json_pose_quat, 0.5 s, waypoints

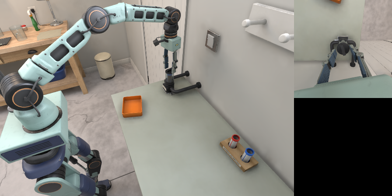R 686 160 169, 0 0 -100, -24 97 0, 54. Base. Camera 304 -581 697, 21 71 -67, 93 -36 -8
{"arm": {"position": [0.686, 0.160, 0.169], "rotation": [0.002, 0.122, -0.993, -0.001], "gripper": 0.054}, "base": [0.000, 0.000, 0.000]}

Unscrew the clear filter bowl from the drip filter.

{"arm": {"position": [0.686, 0.160, 0.168], "rotation": [0.002, 0.418, -0.908, -0.001], "gripper": 0.000}}
